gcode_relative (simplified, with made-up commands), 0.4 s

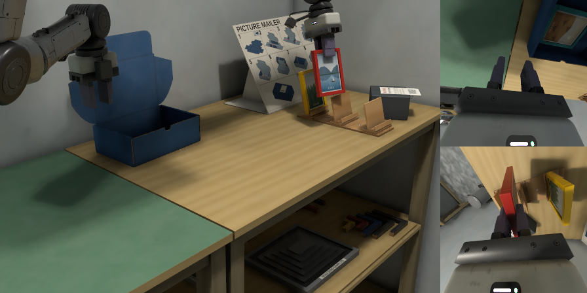R 121 -567 210, -30 10 -95, 94 -16 -31, 14. L 279 73 179, 0 -1 -100, 9 -100 1, 32. Base. Camera -703 603 488, 68 -63 -37, -68 -73 -2

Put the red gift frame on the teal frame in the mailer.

T1 G91 G1 X39.8 Y74.1 Z4.0 A3.2 B4.8 C-15.3 S0.5
